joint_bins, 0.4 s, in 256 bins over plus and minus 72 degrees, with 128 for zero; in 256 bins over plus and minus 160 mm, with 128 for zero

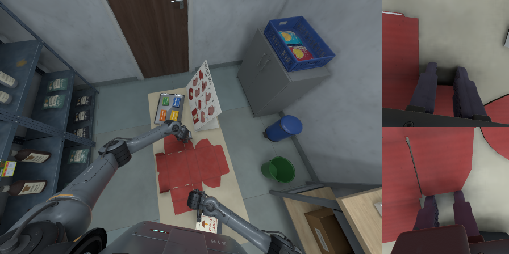R joints -8 23 -67 101 -14 -87 58, 103 -61 16, -5 -16 -99, 43 -89 12, 23. L joints 39 18 -72 64 -49 -40 -54, 469 78 17, 15 -8 -99, 29 -95 12, 24. Torso joints 652. Base. Head 9 69. Camera 215 8 919, 36 5 -93, 15 -99 0

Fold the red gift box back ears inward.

134 125 119 125 136 117 139 65 122 135 132 139 137 131 133 66 128 128 128 128 128 128
